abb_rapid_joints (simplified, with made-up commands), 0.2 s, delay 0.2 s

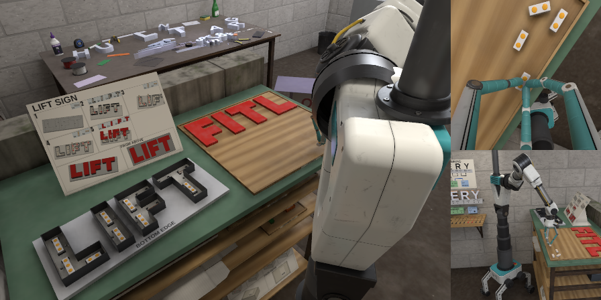R joints 45 135 -109 114 -71 32 2, 16 -591 904, 0 0 -100, -78 63 0, 4, tips 0 -13 198, 4 4 197, -6 4 197. Torso joints 433. Base. Camera 98 352 1549, 23 -76 -60, -96 -27 -3
MoveAbsJ [45.0,135.2,-108.9,114.3,-71.4,32.0,1.5], v10, fine, tool0;
g_MoveTo 3.9;
Set_thumb [0.0,-12.9,198.2];
Set_index [4.1,3.7,197.4];
Set_middle [-5.5,3.7,197.3];
Set_torso [433.2];
Set_base [0.0,0.0,0.0];

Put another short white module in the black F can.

MoveAbsJ [44.1,136.8,-106.8,115.7,-70.7,33.3,1.7], v50, fine, tool0;
g_MoveTo 0.0;
Set_thumb [0.0,-7.7,197.0];
Set_index [-2.5,-1.2,194.5];
Set_middle [-0.9,0.1,195.5];
Set_base [0.1,0.0,0.0];
